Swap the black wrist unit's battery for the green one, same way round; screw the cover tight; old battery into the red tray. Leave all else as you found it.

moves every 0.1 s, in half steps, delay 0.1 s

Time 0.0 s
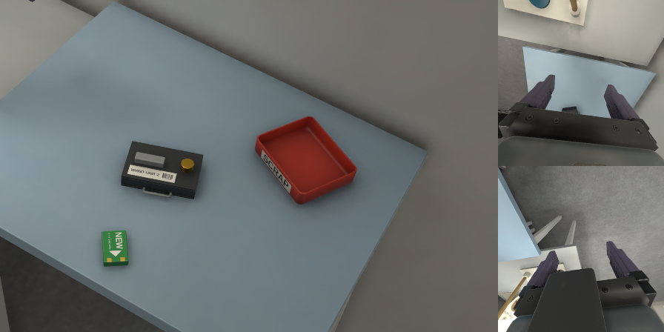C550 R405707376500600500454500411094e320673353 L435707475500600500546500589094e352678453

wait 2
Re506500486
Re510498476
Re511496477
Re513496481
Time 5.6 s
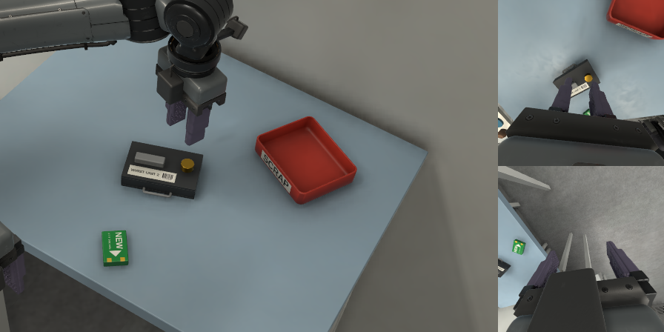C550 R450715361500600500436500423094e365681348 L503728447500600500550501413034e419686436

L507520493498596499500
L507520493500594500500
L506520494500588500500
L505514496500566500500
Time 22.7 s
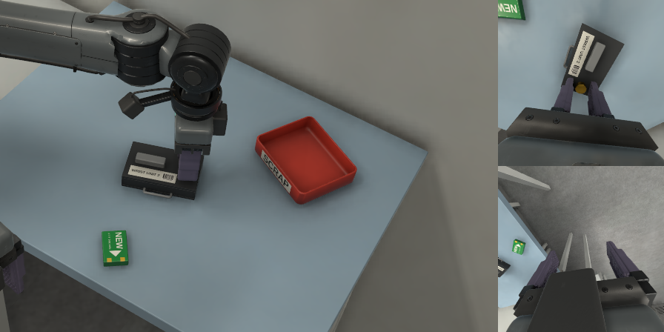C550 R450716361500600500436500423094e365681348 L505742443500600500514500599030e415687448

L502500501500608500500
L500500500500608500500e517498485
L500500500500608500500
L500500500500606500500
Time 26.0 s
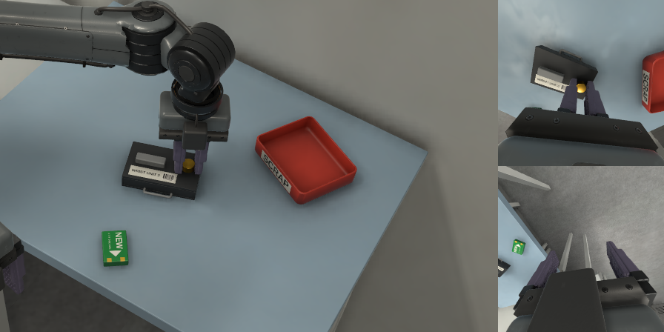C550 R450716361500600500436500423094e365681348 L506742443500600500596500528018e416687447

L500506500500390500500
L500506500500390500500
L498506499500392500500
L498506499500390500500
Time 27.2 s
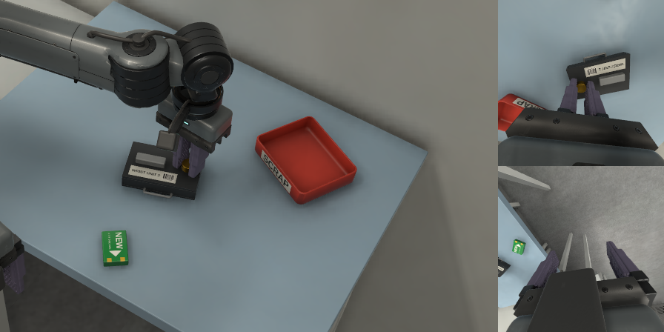C550 R450716361500600500436500423094e365681348 L506742443500600500406500535018e419687454

L498506499500390500500
L498506499500390500500
L498506499500390500500
L498506499500390500500
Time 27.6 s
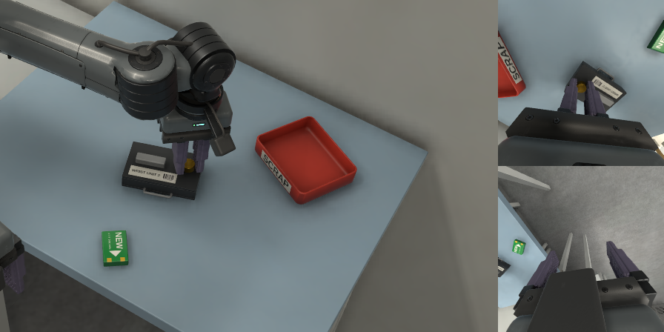C550 R450716361500600500436500423094e365681348 L506742443500600500411500454018e425686456

L498506499500390500500e511498498
L498506499500390500500e500502493
L498506499500390500500e497502493
L498506499500392500500e500500493
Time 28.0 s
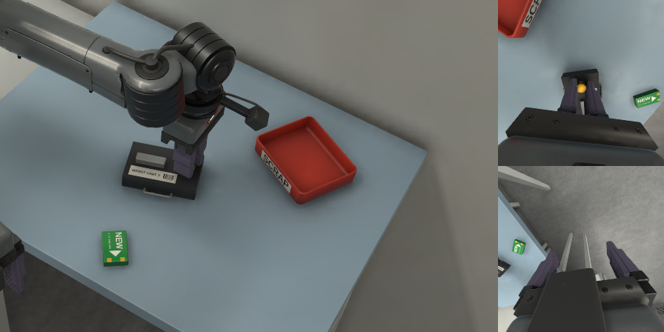C550 R450716361500600500436500423094e365681348 L506742443500600500475500403018e426686456

L500506500500398500512e502500494
L500506500500436500500
hold
hold
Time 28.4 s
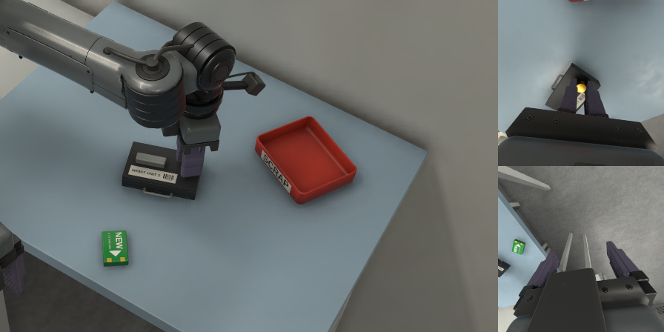C550 R450716361500600500436500423094e365681348 L506742443500600500533500406019e427686457

hold
hold
hold
hold
hold
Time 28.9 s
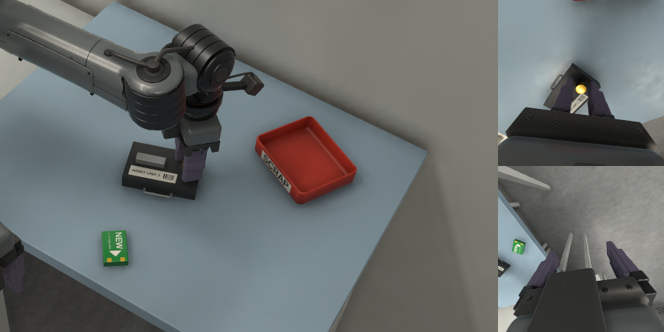C550 R450715361500600500436500423094e365681348 L506742443500600500533500406030e427686456

L498500499500544500500
L500500500500590500500
L499500502500606500500
L500500500500608500500
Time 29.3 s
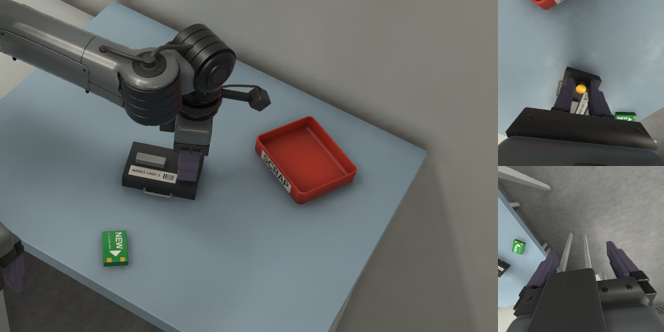C550 R450716361500600500436500423094e365681348 L505742443499600500479500402030e423686455

L500498500498608499500
L500500500498606499500
L500500500500606500500
L500500500500606500500
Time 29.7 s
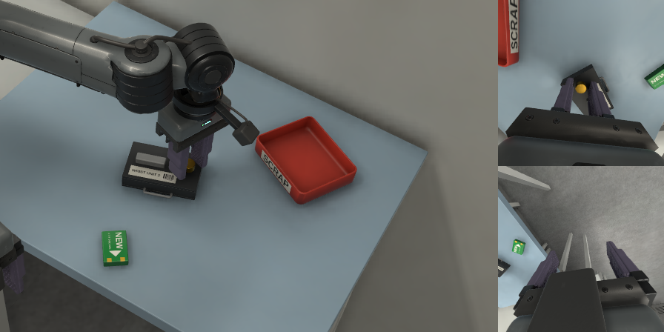C550 R450716361500600500436500423094e365681348 L505742443499600500414500449030e419687454

L500500500498606499500
L500500500498606499500
L500500500500608500500
L500500500500608500500
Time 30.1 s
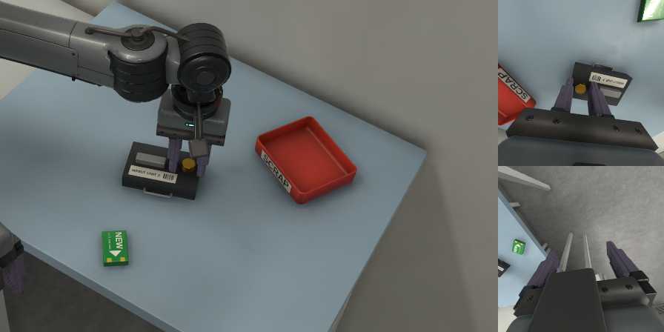C550 R450716361500600500436500423094e365681348 L505742443500600500404500529030e416687452

L500500500500606500500
L500500500500606500500
L500498500500606500500
L501498498498606499500
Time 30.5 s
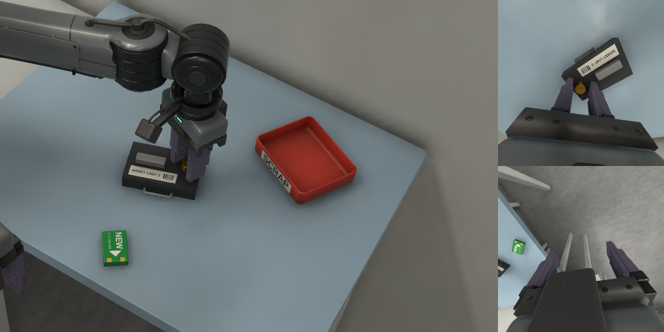C550 R450716361500600500436500423094e365681348 L505742443500600501456499590030e415687450

L501500498498606499500
L500500500500606500500
L499500502502606501500
L500500500500606500500
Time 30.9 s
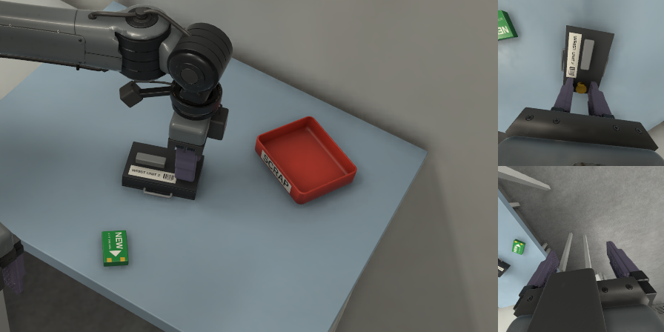C550 R450716361500600500436500423094e365681348 L505742443500600500536500593030e416687447

L500500500500606500500e521498482
L500500500500606500500
L502498501500608500500
L500500500501608503500
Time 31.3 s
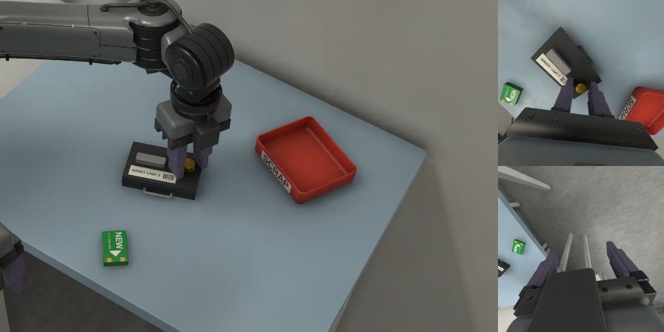C550 R450716361500600500436500423094e365681348 L506742443501600500593499536030e420687444

L498500499502606501500
L500500500500606500500
L499500502499606502500e515496491
L502498501500606500500e508498495
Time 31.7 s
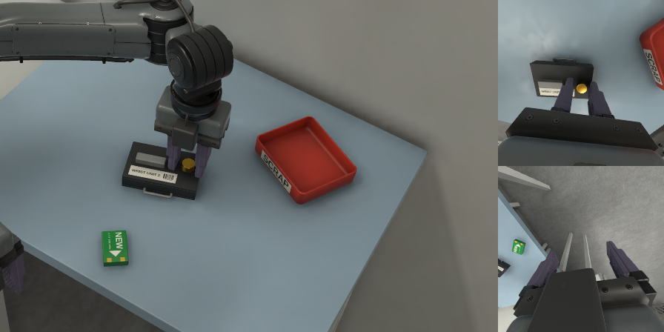C550 R450715361500600500436500423094e365681348 L505742443500600500590500456030e425686442

L501500498500606500500e503500499
L500500500500606500500e497500501
L500500500500606500500e498500499
L500500500500600500500e501500498
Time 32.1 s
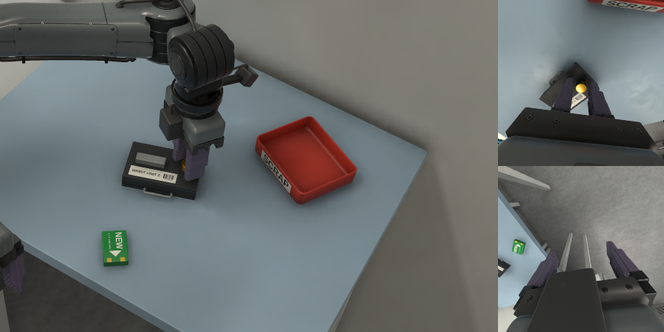C550 R450716361500600500436500423094e365681348 L506742443500600500529500404030e425686441

L500500500500562500500
L500500500500520500500
hold
L500500500500500500470
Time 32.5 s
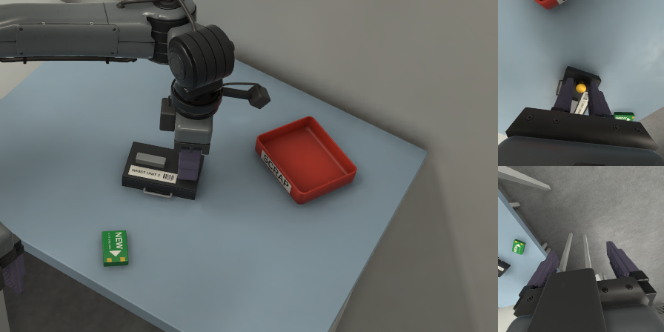C550 R450716361500600500436500423094e365681348 L506742443500600500502500400030e425686441

hold
hold
hold
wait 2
L500500500500498500500
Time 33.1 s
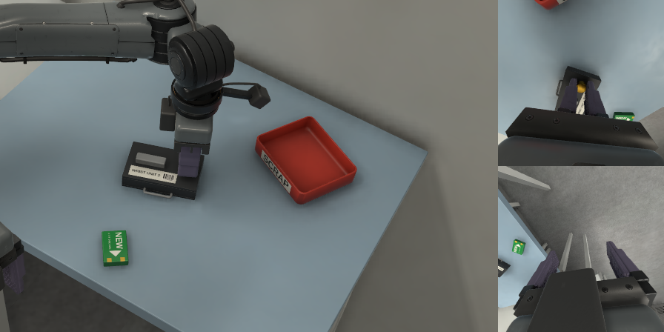C550 R450716361500600500436500423094e365681348 L506742443500600500502500400018e425686441

L500502500500484500500
L500504500500464500500
L500504500500434500500
L500504500500408500500
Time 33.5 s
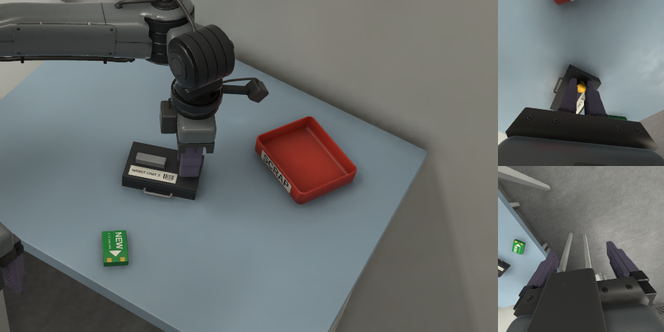C550 R450716361500600500436500423094e365681348 L506742443500600500530500405018e423686442

L500504500500398500500
L500504500500396500500
L500504500500394500500
L499504502500394500500
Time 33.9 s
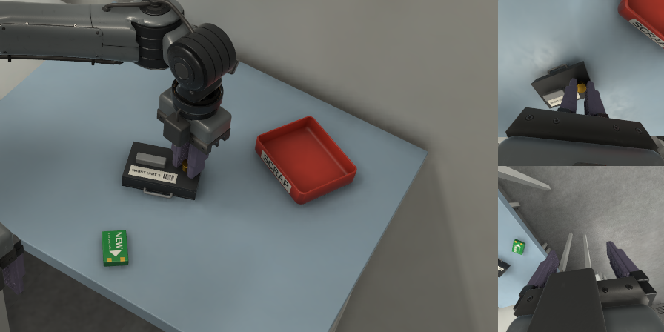C550 R450716361500600500436500423094e365681348 L506742443500600500589500454018e419687444

L499504502500394500500
L499504502500394500500
L497504501500396500500
L497504501500396500500
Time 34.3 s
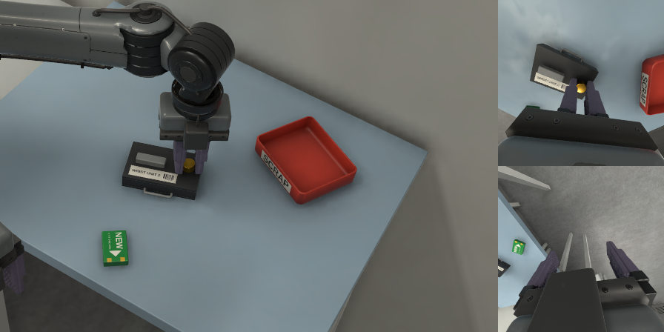C550 R450716361500600500436500423094e365681348 L506742443500600500595500531018e416687447

L497504501500394500500
L497504501500394500500
L497504501500396500500
L497504501500396500500
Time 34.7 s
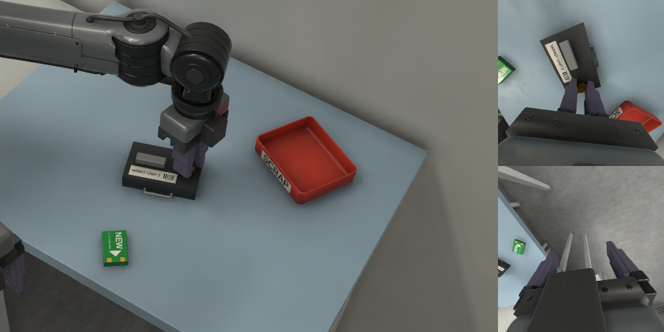C550 R450715361500600500436500423094e365681348 L506742443500600500544500590018e415687449

L497504501500394500500
L497504501499394502500
L497504501499394502500
L498504499500396500500
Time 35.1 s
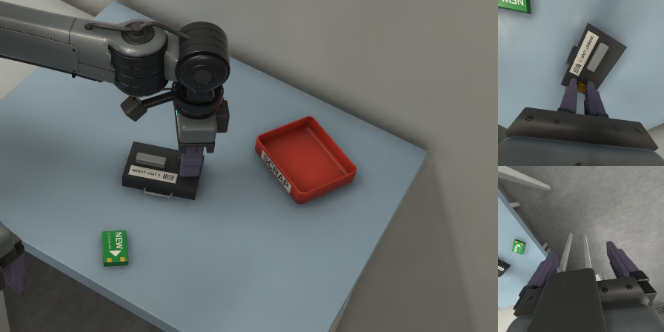C550 R450715361500600500436500423094e365681348 L506742443500600500466500594018e416687452

L498504499500396500500
L498504499500396500500
L498504499500394500500
L498504499500394500500
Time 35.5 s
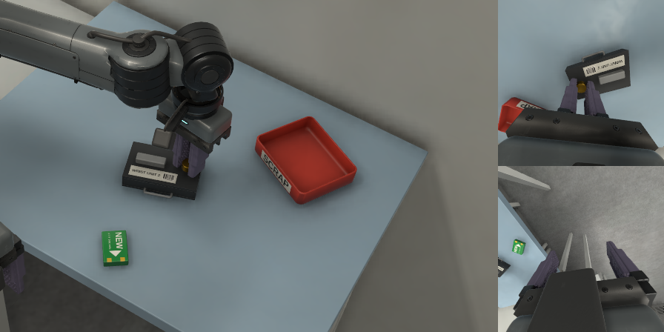C550 R450716361500600500436500423094e365681348 L506742443500600500409500541018e419687454

L498504499500394500500
L498504499500394500500
L498504499500394500500
L498504499500396500500
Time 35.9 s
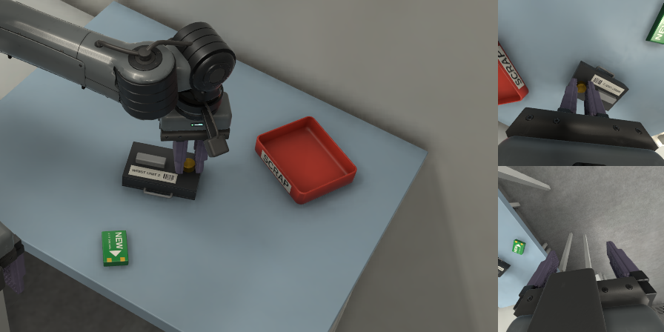C550 R450716361500600500436500423094e365681348 L506741443500600500407500463018e424686456

L498504499500396500500
L498504499500396500500e506498494
L498504499500394500500e497500493
L498504499500402500512e497502493
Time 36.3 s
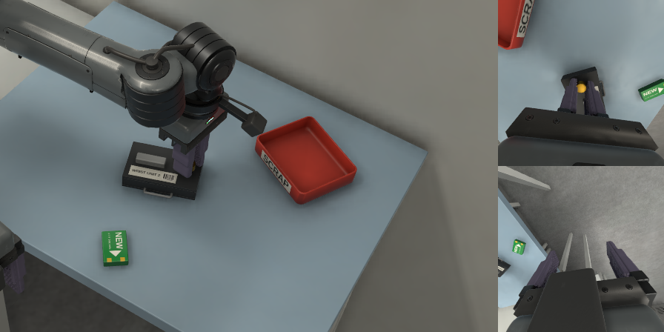C550 R450715361500600500436500423094e365681348 L506741443500600500461500408018e426685456

L498504499500440500500
L498504499500478500500
hold
hold
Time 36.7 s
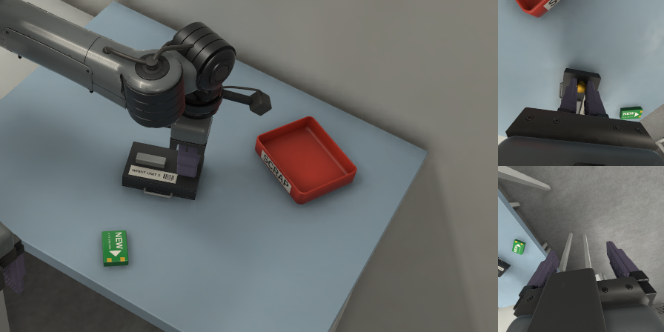C550 R450716361500600500436500423094e365681348 L506742443500600500487500401027e426686456

hold
hold
hold
L485502502
L465502504
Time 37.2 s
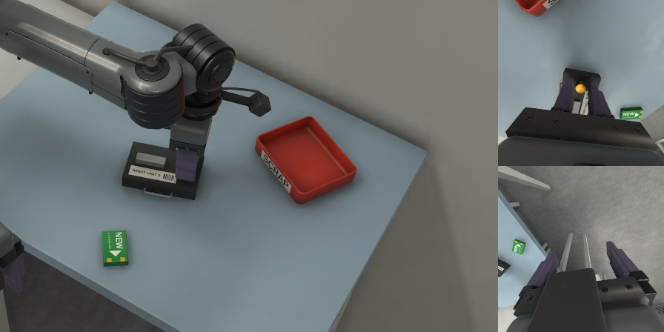C550 R450715361500600500436500423094e365681348 L505742443500600500487500401030e425686456

L448504507
L442506508e437504517
L455504504e445504508
L473502502
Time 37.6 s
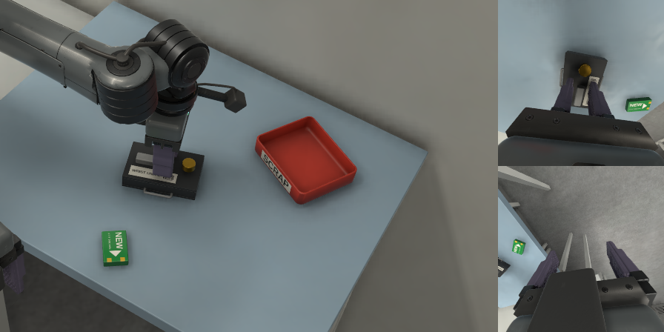C550 R450716361500600500436500423094e365681348 L494743444500600500487500401030e414686460

L490500501
hold
hold
L500500500500500500470
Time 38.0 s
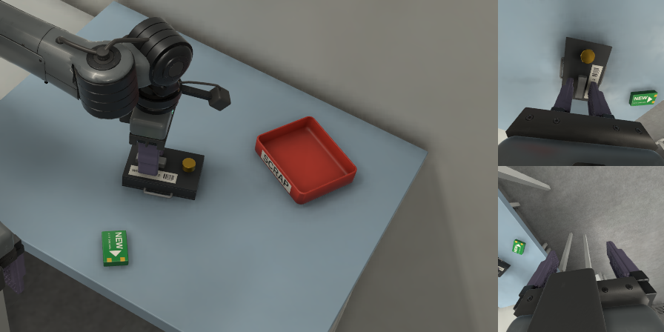C550 R450716361500600500436500423094e365681348 L492743444500600500487500401030e412686461

hold
hold
hold
hold
hold
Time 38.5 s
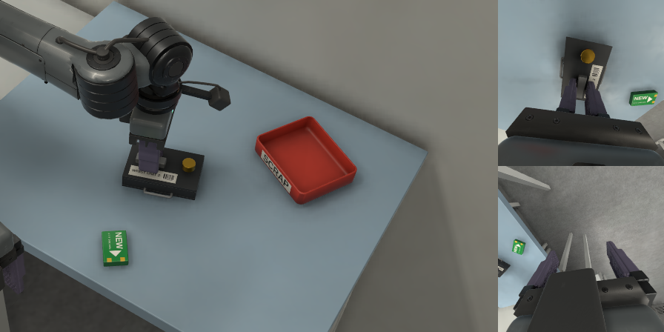C550 R450716361500600500436500423094e365681348 L492743445500600500487500401013e412686461

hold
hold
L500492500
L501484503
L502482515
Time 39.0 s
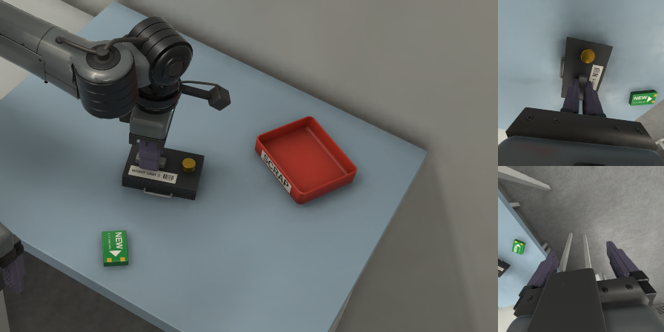C550 R450716361500600500436500423094e365681348 L492742445500600500487500401013e413686463

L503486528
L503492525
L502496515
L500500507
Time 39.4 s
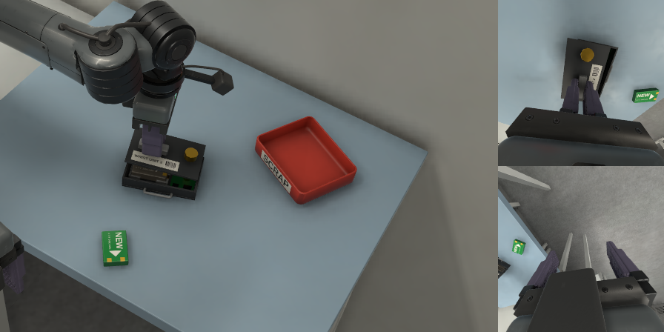C550 R450716361500600500436500423094e365681348 L492739449500600500487500401014e413686465

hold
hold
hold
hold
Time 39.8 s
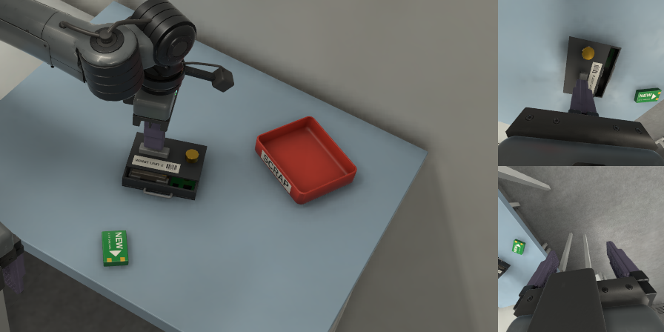C550 R450716361500600500436500423094e365681348 L492739450500600500487500401000e413686465

hold
L500500500500500500530
hold
hold
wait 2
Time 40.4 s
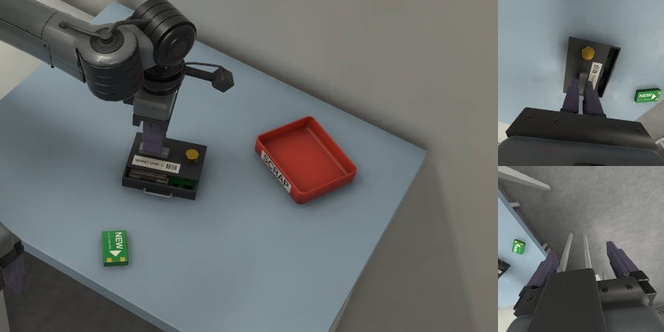C550 R450716361500600500436500423094e365681348 L492739450500600500487500401028e413686465

hold
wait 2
L501504498
L502510497
L502516497500502500500
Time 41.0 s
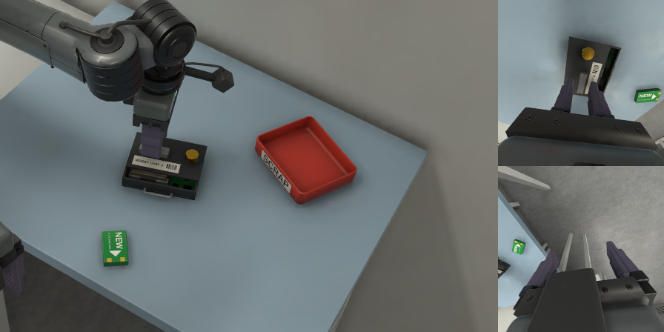C550 R450716361500600500436500423094e365681348 L493740450500600500487500401030e413686464

L500518500
L499512502
L500504500
hold
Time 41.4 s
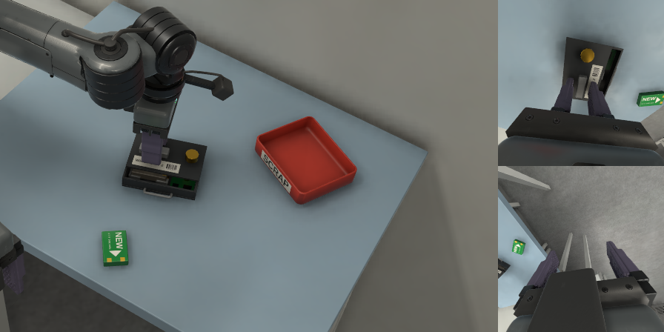C550 R450716361500600500436500423094e365681348 L493743450500600500486500401030e412686460

L500500500500500500470
hold
hold
hold
hold
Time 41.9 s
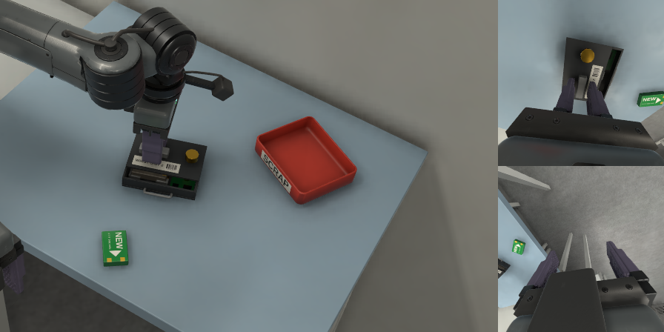C550 R450716361500600500436500423094e365681348 L493743450500600500486500401014e412686460

hold
hold
hold
L499486502
L501474510
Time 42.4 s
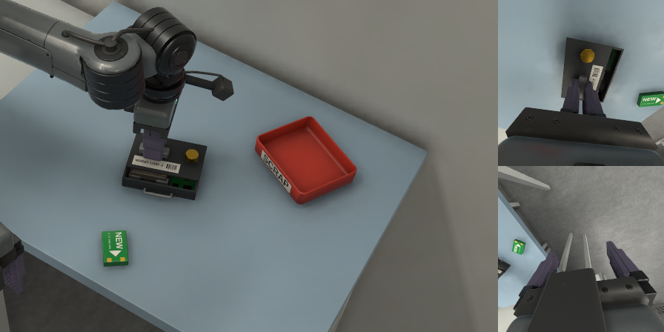C550 R450716361500600500436500423094e365681348 L492742450500600500486500401013e412686462

L506476542
L510486570
L511498580
L510514573
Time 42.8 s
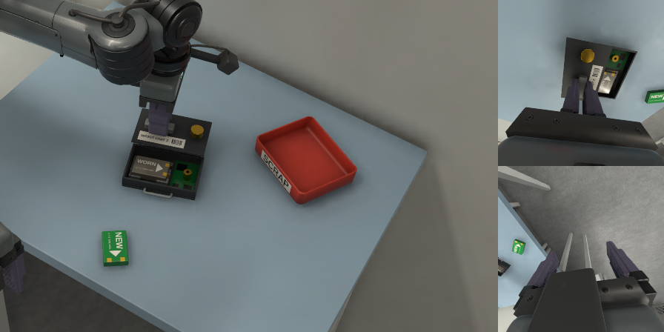C550 R450716361500600500436500423094e365681348 L494739463500600500486500401013e413686465

L506530546
L502538515
L499534502
L498522499501500498527
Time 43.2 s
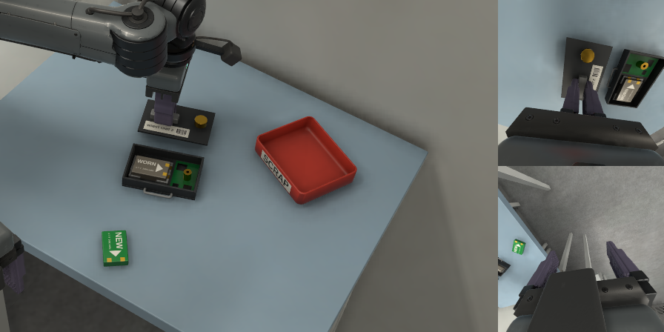C550 R450716361500600500436500423094e365681348 L495746469499600500486500401013e414687456

L500508500
hold
hold
hold
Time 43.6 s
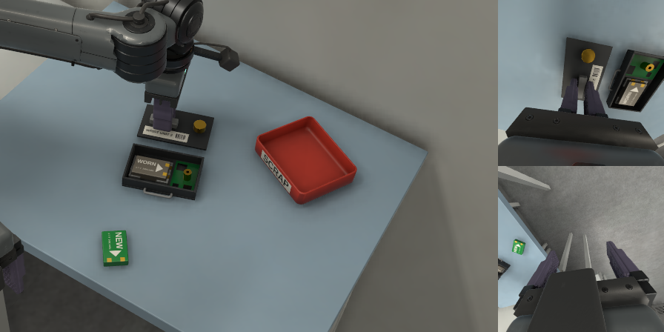C550 R450716361500600500436500423094e365681348 L495747469500600500486500401031e414687454

hold
hold
hold
L500486500
L500470496
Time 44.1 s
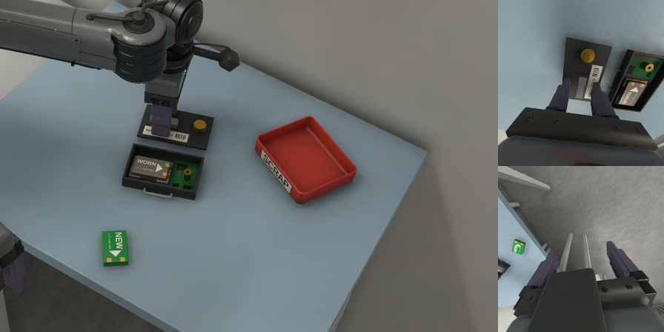C550 R450716361500600500436500423094e365681348 L495746468500600500486500401040e414687455

L500458478
L496456455
L490472430
L489492417
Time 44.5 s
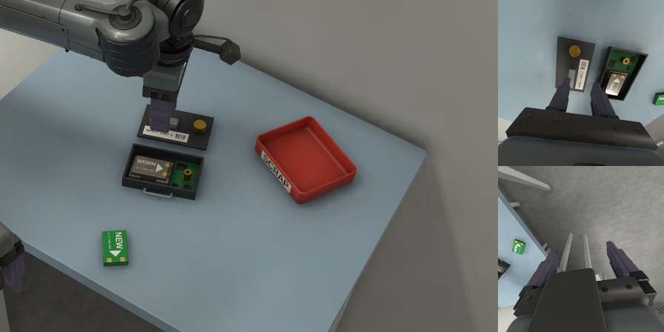C550 R450716361500600500436500423094e365681348 L494737459500600501486501401040e413685467

L491500425
L494500442
L496500462
L498500477
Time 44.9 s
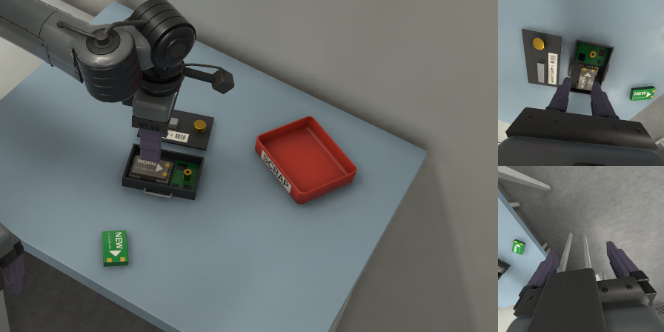C550 R450716361500600500436500423094e365681348 L492738446500600500486500401040e414685468

L499500490
L500500496
hold
hold
L500512500
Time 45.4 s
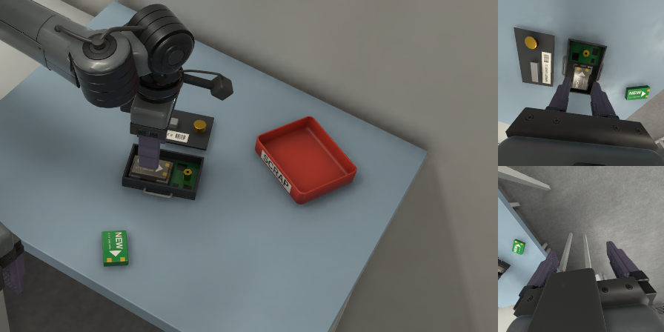C550 R450716361500600500436500423094e365681348 L492738444500600500486500401040e414685467

L500526500500498500500
L499534497
L500534500
L502528501
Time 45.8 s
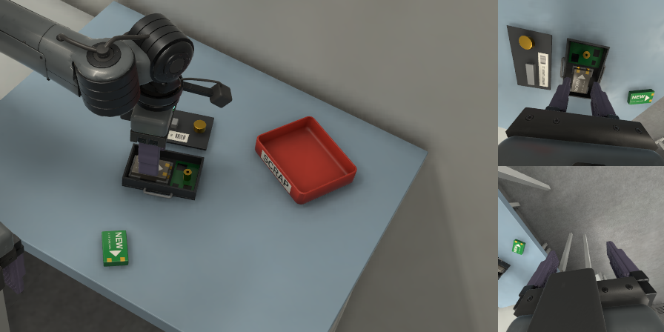C550 R450716361500600500436500423094e365681348 L492743444500600500487500401040e413687458

L500520500
hold
hold
L499500502500500500460
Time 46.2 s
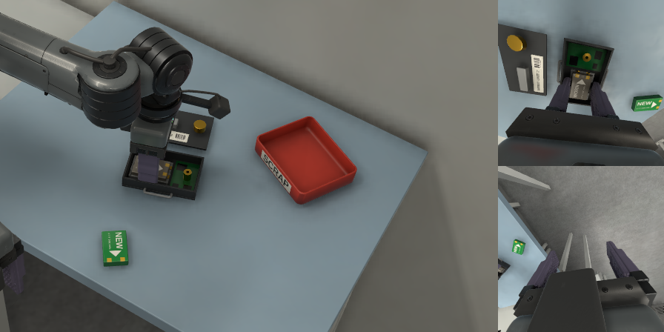C550 R450716361500600500436500423094e365681348 L492747444500600500487500401040e412687455

hold
L500500500
hold
hold
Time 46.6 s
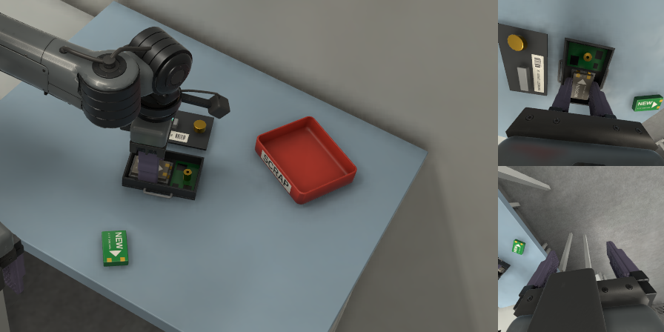C550 R450716361500600500436500423094e365681348 L492747444500600500487500401033e412687455

hold
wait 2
L500486500
L504470500
L525458506500508500500
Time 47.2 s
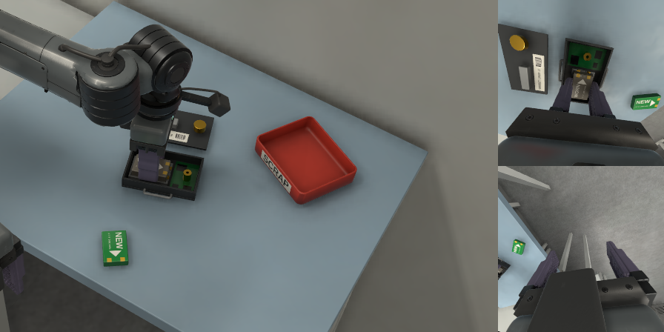C550 R450716361500600500436500423094e365681348 L492744444500600500487500401033e413687459

L549456512500516500500
L575470517499524502500
L590490522499528502500
L594498520500530500500
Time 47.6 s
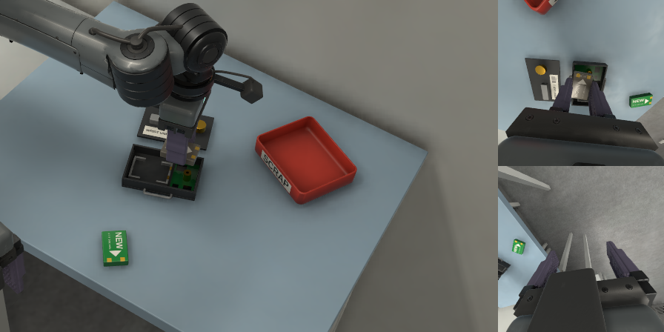C550 R450716361500600500436500423094e365681348 L507738448499600500471499404033e426685460

L595498522501532498500
L595500525501532498500
L595500525501530498500
L593498521499530497500
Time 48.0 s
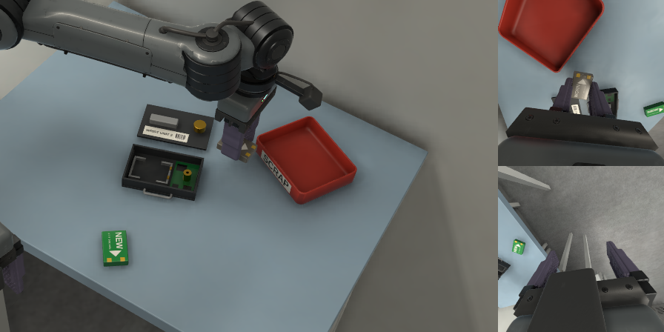C550 R450716361500600500436500423094e365681348 L528738453499600500449499414033e444681451

L587498520499528497500
L572500517501524498500
L559500516501520498500
L540500511501514498500
